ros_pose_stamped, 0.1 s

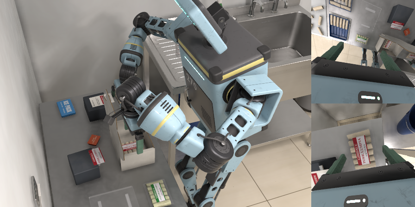R 295 -420 46, 0 -40 -92, -100 0 0, 109. L 466 233 403, 0 0 -100, 0 -100 0, 110. Base. Camera 731 1056 1329, -29 -69 -67, -92 39 0
right_pose: {position: {x: 0.2947, y: -0.4197, z: 0.0459}, orientation: {x: 0.691, y: -0.694, z: 0.144, w: 0.144}}
right_gripper: {position: 0.1092}
left_pose: {position: {x: 0.4655, y: 0.2329, z: 0.4032}, orientation: {x: 1.000, y: 0.000, z: 0.000, w: 0.001}}
left_gripper: {position: 0.1100}
base: {forward: 0.0000, left: 0.0000, turn_left: 0.000}

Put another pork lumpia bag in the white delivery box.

right_pose: {position: {x: 0.2969, y: -0.4231, z: 0.0249}, orientation: {x: 0.691, y: -0.694, z: 0.145, w: 0.143}}
left_pose: {position: {x: 0.4655, y: 0.2328, z: 0.4032}, orientation: {x: 1.000, y: 0.000, z: 0.000, w: 0.001}}
base: {forward: 0.0001, left: 0.0000, turn_left: 0.000}
